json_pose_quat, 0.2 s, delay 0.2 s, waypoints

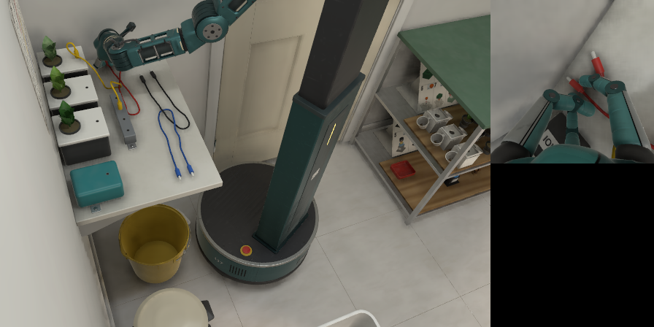R 539 262 28, 51 -23 -83, -76 35 -55, 30, tips 0 27 115, 19 11 153, -19 11 152. Base. Camera -451 998 1060, 30 -54 -79, -78 -61 12
{"arm": {"position": [0.539, 0.262, 0.028], "rotation": [0.159, -0.518, 0.805, -0.243], "gripper": 0.030, "thumb": [0.000, 0.027, 0.115], "index": [0.019, 0.011, 0.153], "middle": [-0.019, 0.011, 0.152]}, "base": [0.000, 0.000, 0.000]}

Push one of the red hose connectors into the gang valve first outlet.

{"arm": {"position": [0.539, 0.262, 0.016], "rotation": [0.161, -0.519, 0.804, -0.241], "index": [0.019, 0.012, 0.152]}, "base": [0.001, 0.000, -0.001]}
